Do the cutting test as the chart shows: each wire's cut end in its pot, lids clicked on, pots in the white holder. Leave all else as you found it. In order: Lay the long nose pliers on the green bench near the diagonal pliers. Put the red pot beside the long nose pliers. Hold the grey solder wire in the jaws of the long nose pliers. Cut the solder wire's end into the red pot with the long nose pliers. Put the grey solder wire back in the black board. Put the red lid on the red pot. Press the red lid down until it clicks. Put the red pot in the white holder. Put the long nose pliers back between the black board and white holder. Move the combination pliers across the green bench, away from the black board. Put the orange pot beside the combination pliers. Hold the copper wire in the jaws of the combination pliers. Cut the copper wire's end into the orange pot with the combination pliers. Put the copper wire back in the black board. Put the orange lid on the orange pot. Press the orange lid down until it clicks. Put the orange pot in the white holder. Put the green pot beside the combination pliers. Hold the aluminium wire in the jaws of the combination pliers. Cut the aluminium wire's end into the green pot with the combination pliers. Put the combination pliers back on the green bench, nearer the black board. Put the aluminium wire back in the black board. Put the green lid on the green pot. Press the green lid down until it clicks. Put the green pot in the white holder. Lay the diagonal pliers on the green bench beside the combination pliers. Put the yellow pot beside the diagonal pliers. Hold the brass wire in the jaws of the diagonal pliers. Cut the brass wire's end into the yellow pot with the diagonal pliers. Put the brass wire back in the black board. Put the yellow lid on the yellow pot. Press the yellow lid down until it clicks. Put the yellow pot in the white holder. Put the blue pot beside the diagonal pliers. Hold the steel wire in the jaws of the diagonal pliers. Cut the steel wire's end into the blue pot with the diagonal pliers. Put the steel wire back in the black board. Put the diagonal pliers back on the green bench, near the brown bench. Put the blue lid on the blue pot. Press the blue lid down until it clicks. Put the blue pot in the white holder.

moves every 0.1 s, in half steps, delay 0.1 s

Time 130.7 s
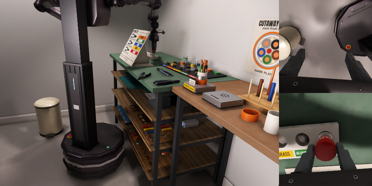C521 R535566706502600501533501406040e527469636 L365583680500600500560500420075e300475679

R499498496
hold
hold
R499500498
R497504500
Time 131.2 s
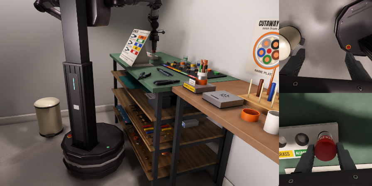C521 R535566706502600501533501406040e528469636 L365583680500600500560500420075e300475679

R497508500
R499510498
hold
R500502497
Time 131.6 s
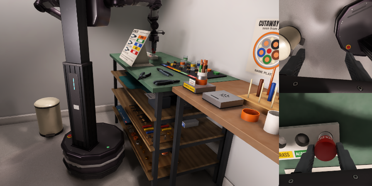C521 R535567706502600501533500406040e527470637 L365583680500600500560500420075e300475679

hold
hold
R500508497
R500516497
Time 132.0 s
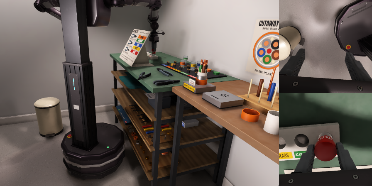C521 R535568706502600501533501406040e527470637 L365583680500600500560500420075e300475679

R499518496
R499516498
R500510497
hold
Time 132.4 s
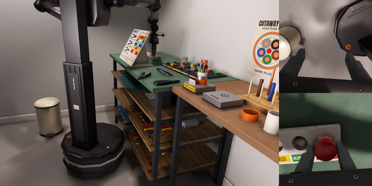C521 R535572706502600501533500406040e526472638 L365583680500600500560500420075e300475679

hold
hold
R499500498500500500510
hold
hold
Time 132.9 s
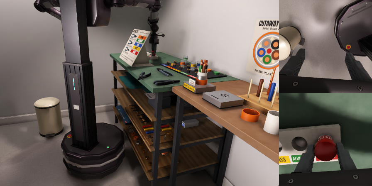C521 R535572706502600501533500406040e526472638 L365583680500600500560500420075e300475679

hold
hold
hold
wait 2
R500486497
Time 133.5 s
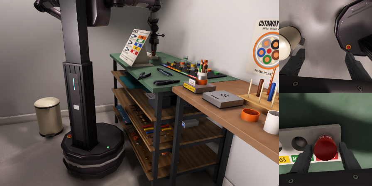C521 R535572706502600501533500406050e526473638 L365583680500600500560500420075e300475679

R500464497e501476504
R499448496e503468497
R499440496
R500452497
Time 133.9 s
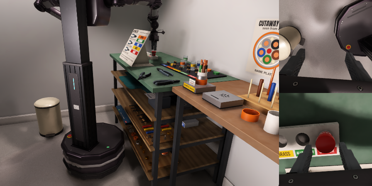C521 R535564706502600501533501406050e527468637 L365583680500600500560500420075e300475679

R500478497
hold
hold
hold
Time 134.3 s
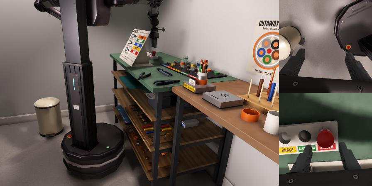C521 R535560706502600501533500406050e528465636 L365583680500600500560500420075e300475679

hold
R510496465500494500510 L502498496
R522496434500488500500 L503496495
R531498410500486500500 L502496493
R534498399500486500500
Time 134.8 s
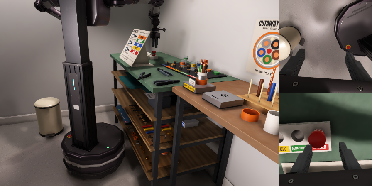C521 R537560700502600501537500407050e532465629 L365583680500600500560500420075e300475679

R535496396500486500500
R535498396498486501500e524492408
R533498398498488501500
R533498398500488500500
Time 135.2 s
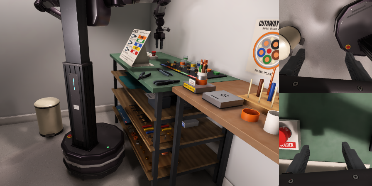C521 R545559677502600501547500412060e539463607 L365582679500600500560500420075e300475679

R535498396500486500500
R535496396498486501500
R533496398498486501500
R533498398499486498500
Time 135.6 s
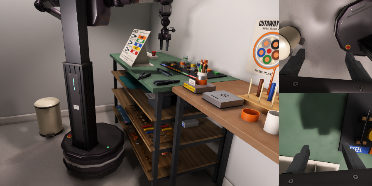C521 R553559655501600501556501417060e540465585 L365582679500600500560500420075e300475679

R533498398499488498500
R533496398500488500500
R533496398500486500500
R529498396498486501500
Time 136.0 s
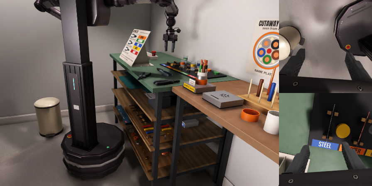C521 R561559632501600502564501423060e535469565 L365582679500600500560500420075e300475679

R515498398498486501500e462506435
R493498397499486498500e454488429
R466496402499486498500e447472427
R443496409500486500500e441456432 Le501502502
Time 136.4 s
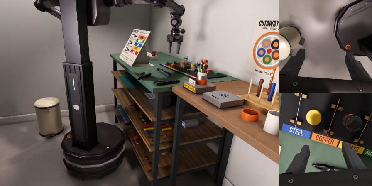C521 R564559609501600501572500431060e526470549 L365582679500600500560500420075e300474680

R433496416500488500500e435446437
R427496418499488498500e428454441
R426496421500486500500e419470443
R426498421500486500500
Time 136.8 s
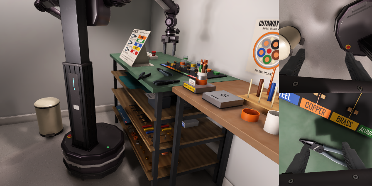C521 R551558590501600501579500438060e511460534 L365582679500600500560500420075e300474680

R427498418498486501500
R431496422498488501500
R445498442500490500500
R463500460500494500500e456458495
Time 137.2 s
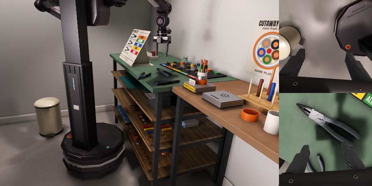C521 R535557572501600500585500447060e491453524 L365582679500600500560500420075e300474680

R471500467500496500500e492416525
R474500470500494500500e517380551
R473498468501494502500e530376572
R465498462501494502500e536392585
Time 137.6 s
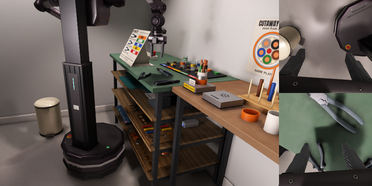C521 R528557564501600500587499451060e487436529 L365582679500600500560500420075e300475680

R458498454500492500500e535412586
R457498450500492500500e530438575
R450498442500492500500e524458559
R437498430502488499500e525472550
